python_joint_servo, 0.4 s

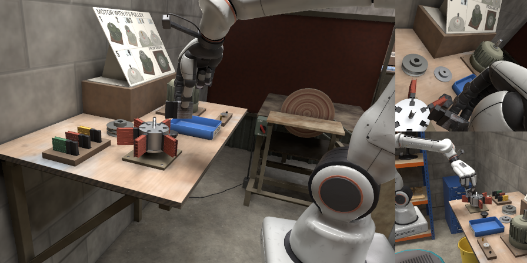R joints 25 -22 122 -45 61 43, 433 -245 964, 10 3 -100, 33 -94 1, 6, tips 21 52 176, 34 78 179, 10 79 177, -14 59 81, -31 59 73. Torso joints 323. Base. Camera 298 549 1185, 10 -93 -35, -99 -14 8
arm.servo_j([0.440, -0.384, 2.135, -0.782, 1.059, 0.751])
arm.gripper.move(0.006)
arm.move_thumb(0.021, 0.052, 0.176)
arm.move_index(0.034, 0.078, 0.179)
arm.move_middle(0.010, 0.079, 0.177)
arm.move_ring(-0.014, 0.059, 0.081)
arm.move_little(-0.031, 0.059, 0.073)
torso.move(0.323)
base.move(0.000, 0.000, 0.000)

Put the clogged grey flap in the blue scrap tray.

arm.servo_j([0.708, -0.247, 1.964, -0.577, 0.974, 0.436])
arm.gripper.move(0.000)
arm.move_thumb(0.024, 0.083, 0.164)
arm.move_index(0.030, 0.061, 0.172)
arm.move_middle(0.008, 0.065, 0.170)
arm.move_ring(-0.015, 0.061, 0.079)
arm.move_little(-0.031, 0.059, 0.072)
base.move(0.000, 0.000, -0.001)
